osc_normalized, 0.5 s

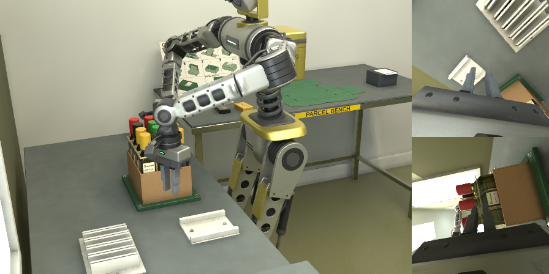R 377 -78 932, 48 87 -7, -1 -8 -100, 12. L 437 391 922, 0 0 -100, 52 -85 0, 22. Base. Camera 714 1587 1522, -28 -89 -35, -95 31 -3

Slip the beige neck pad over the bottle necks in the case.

[-0.052, -0.095, 0.093, 0.000, 0.000, 0.000, 0.08, 0.000, 0.000, 0.000, 0.000, 0.000, 0.000, 0.60, 0.000, 0.000, 0.000]
